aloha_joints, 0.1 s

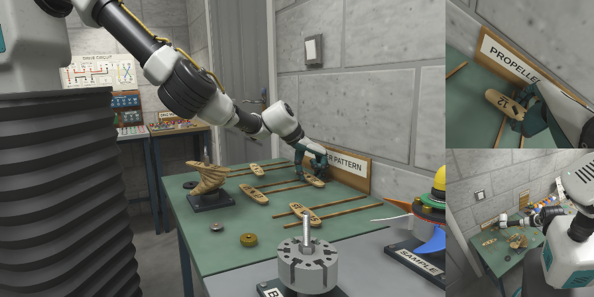R joints -5 43 68 12 -45 62, 343 -644 17, 0 0 -100, 52 -85 0, 32, tips 15 22 124, 24 69 125, 6 69 125, -10 40 64, -21 39 59. Torso joints 460. Base. Camera -556 -688 322, 92 33 -22, 32 -94 -7
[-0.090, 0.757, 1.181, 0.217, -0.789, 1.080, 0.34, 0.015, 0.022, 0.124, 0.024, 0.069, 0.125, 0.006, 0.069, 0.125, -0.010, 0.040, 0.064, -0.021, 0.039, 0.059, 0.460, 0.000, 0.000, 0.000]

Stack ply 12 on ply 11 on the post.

[-0.148, 0.803, 1.291, 0.261, -0.817, 1.060, 0.17, 0.016, 0.039, 0.120, 0.023, 0.060, 0.123, 0.006, 0.061, 0.122, -0.010, 0.040, 0.061, -0.020, 0.040, 0.056, 0.460, 0.000, 0.000, 0.000]
